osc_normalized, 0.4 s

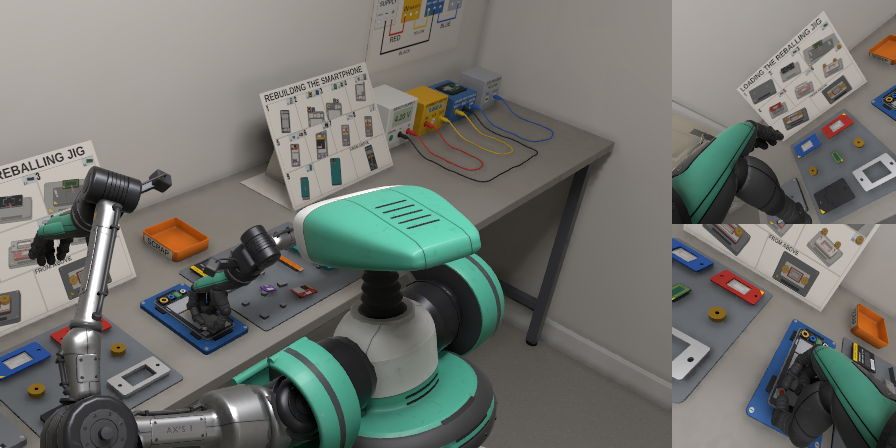R 466 18 22, -16 20 -97, 99 1 -16, 1, tips 18 34 107, 18 56 108, 6 43 68, -10 41 60, -21 40 54. L 458 301 281, 0 0 -100, -100 0 0, 96, tips 15 12 123, 21 -106 124, 4 -106 125, -13 -107 122, -28 -104 102. Base. Camera -490 939 1055, 51 -70 -50, -75 -65 12

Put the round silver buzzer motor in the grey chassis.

[0.000, -0.006, -0.054, 0.015, -0.029, -0.007, 1.00, 0.000, 0.000, 0.000, 0.000, 0.000, 0.000, 0.000, 0.000, 0.000, 0.000, 0.000, 0.000, 0.000, 0.000, 0.000, 0.000, 0.000, 0.000, 0.000, 0.000, 0.000, -1.00, 0.000, 0.000, 0.000, 0.000, 0.000, 0.000, 0.000, 0.000, 0.000, 0.000, 0.000, 0.000, 0.000, 0.000, 0.000, 0.000, 0.000, 0.000]
